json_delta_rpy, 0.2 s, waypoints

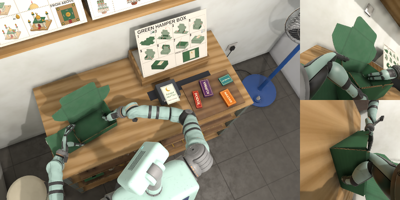R 559 -5 28, 64 8 -77, -11 99 1, 24, tips 12 21 104, 17 58 105, 3 56 105. L 507 188 70, 9 -98 -19, -99 -6 -16, 81, tips 12 20 99, 18 -93 102, 6 -99 101. Base. Camera -23 136 1604, 32 -23 -92, -46 -88 6

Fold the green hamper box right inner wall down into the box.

{"right": {"position": {"x": 0.5, "y": 0.7, "z": -1.5}, "rotation": {"roll": 0.1, "pitch": -0.5, "yaw": -0.2}, "grip": 0.00, "thumb": {"thumb_x": 3.0, "thumb_y": 26.1, "thumb_z": -9.1}, "index": {"index_x": 0.0, "index_y": -13.9, "index_z": -4.1}, "middle": {"middle_x": 0.5, "middle_y": -6.3, "middle_z": -2.5}}, "left": {"position": {"x": 4.7, "y": -1.2, "z": 0.9}, "rotation": {"roll": -0.1, "pitch": 0.4, "yaw": 0.0}, "thumb": {"thumb_x": 0.5, "thumb_y": 6.5, "thumb_z": -4.5}, "index": {"index_x": -0.3, "index_y": -9.7, "index_z": -6.8}, "middle": {"middle_x": -2.0, "middle_y": -5.6, "middle_z": -4.2}}}
